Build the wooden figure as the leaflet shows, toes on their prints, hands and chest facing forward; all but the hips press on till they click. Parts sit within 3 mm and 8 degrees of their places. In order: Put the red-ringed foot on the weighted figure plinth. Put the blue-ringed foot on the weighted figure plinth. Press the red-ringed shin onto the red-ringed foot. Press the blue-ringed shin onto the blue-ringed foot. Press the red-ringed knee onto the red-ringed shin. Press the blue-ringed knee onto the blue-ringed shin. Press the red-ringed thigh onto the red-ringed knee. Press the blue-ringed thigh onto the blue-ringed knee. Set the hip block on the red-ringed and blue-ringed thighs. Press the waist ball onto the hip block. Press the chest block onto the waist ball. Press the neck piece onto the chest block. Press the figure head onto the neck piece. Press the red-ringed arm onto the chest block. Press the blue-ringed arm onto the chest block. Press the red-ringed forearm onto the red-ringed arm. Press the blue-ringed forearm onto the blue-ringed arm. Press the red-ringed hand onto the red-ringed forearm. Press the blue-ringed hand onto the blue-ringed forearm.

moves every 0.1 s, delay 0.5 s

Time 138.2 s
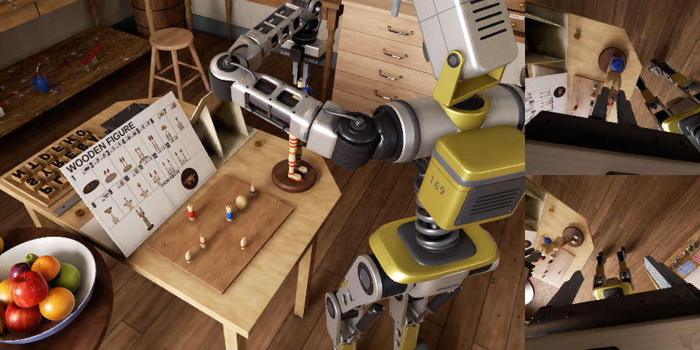C544 R598615519500600500596500527110e661575486 L527663508500600500585500447016e482625453

L500503500
L500508500
L500510500
L500512500499500500500
L499512500
L499511500
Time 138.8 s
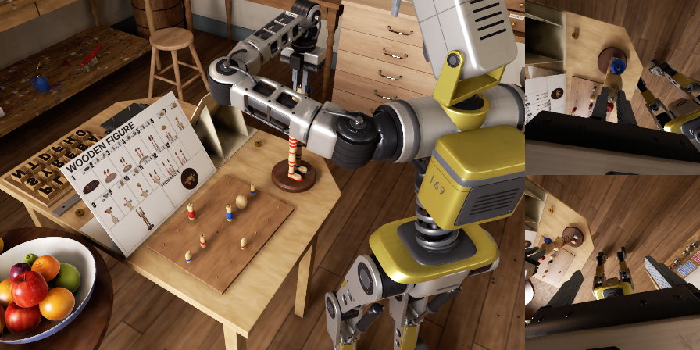C544 R598615519500600500596500527110e661575486 L527666508500600500585500447016e482626453

hold
hold
L499507499
L499503499
L500500500
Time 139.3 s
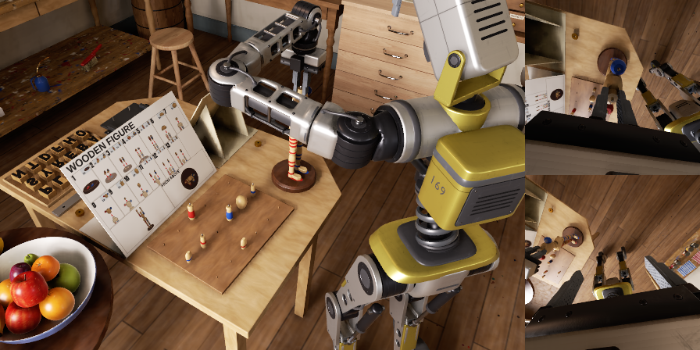C544 R599615519500600500596500527110e661575486 L527668508500600501585500448016e482627453

L500498500
L500497500
hold
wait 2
L500501500
L500502500500500500512
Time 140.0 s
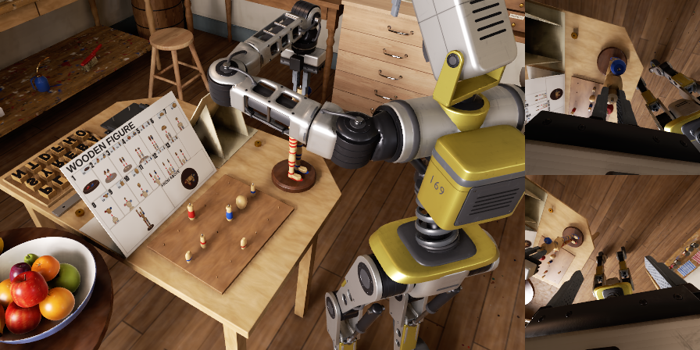C544 R598615519500600500596500527110e661575486 L527667508500600500585500447016e482627453

L500502500
hold
hold
hold
hold
L500489500
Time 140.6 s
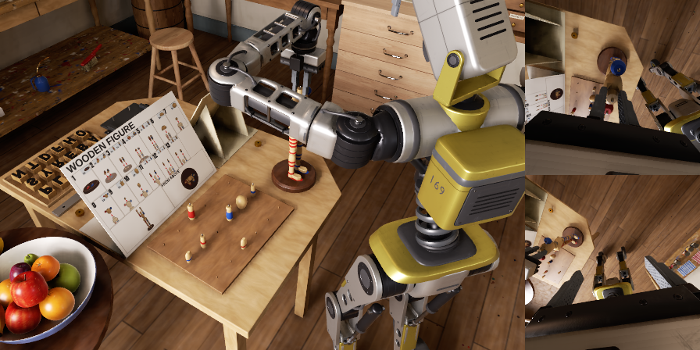C544 R598615519500600500596500527110e661575486 L527668508500600500585500447028e482627453

L499479499
L494481494
L486489487
L474495478
L465501471500500500516
L464512469
L467523471
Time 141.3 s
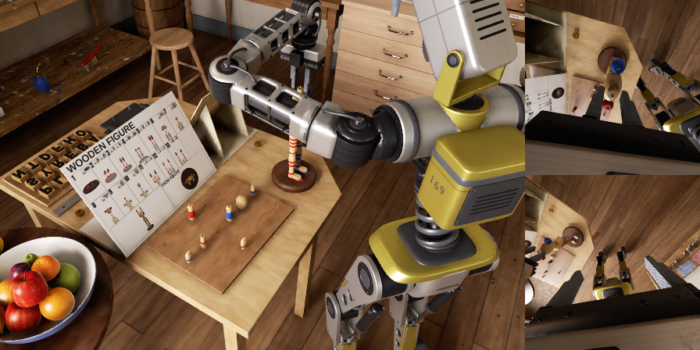C544 R598615519500600500596500527110e661575486 L527662507500600500585500447028e482625452

L471533475
L474540478
L478544481
L481545483
L483547484
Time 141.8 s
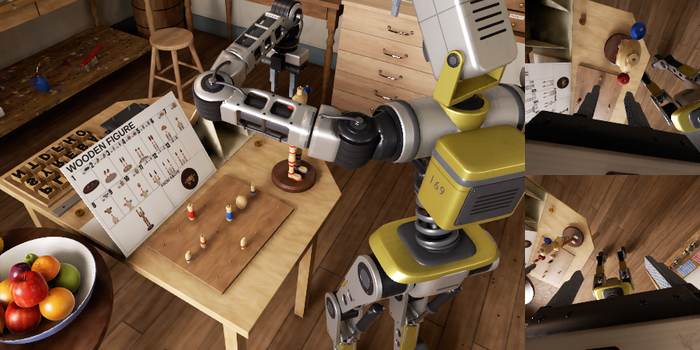C544 R598615519500600500596500527110e661575486 L511664493500600500585500447044e473629432

L484547485
L484547486
L484548487
L485548487
L485548487
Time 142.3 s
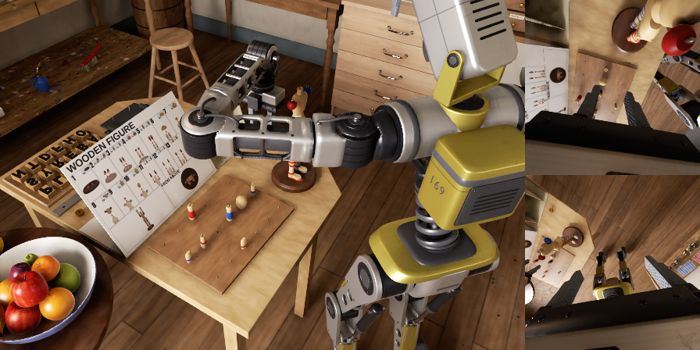C544 R598615519500600500596500527110e661575486 L498687482500600500585500447044e471637414

L486548488
L488546489
L492537492e499503506
L496527496
L498513500
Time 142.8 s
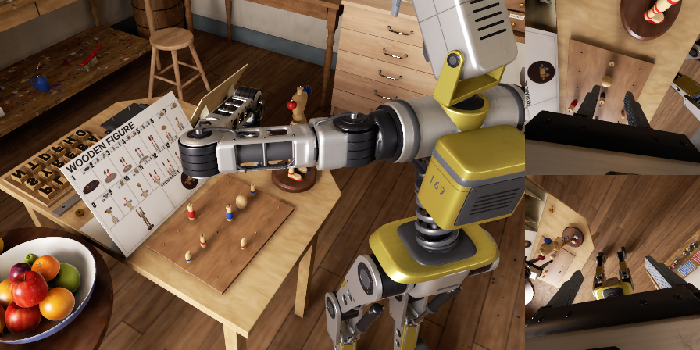C544 R598615519500600500596500527110e661575486 L490714475500600500585500447044e471640407

hold
L500500500
hold
hold
L500508501
